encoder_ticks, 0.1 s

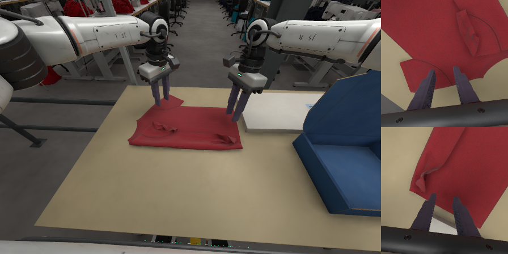R joints 105 23 -110 68 -62 86 -68, 532 -137 902, -14 8 -99, 94 32 -11, 37. L joints 103 15 -107 57 -78 85 -83, 608 148 903, 7 8 -99, -83 55 -1, 39. Torso joints 292. Base. Head 3 49. Camera 148 4 1258, 66 3 -75, 5 -100 0
3248,2307,798,2824,1338,3026,1278,37,3220,2219,825,2701,1162,3019,1101,39,292,0,0,2048,2081,2602

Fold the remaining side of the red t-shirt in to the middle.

3250,2302,781,2798,1347,3002,1340,36,3215,2205,820,2684,1132,2993,1022,38,292,0,0,2048,2082,2602
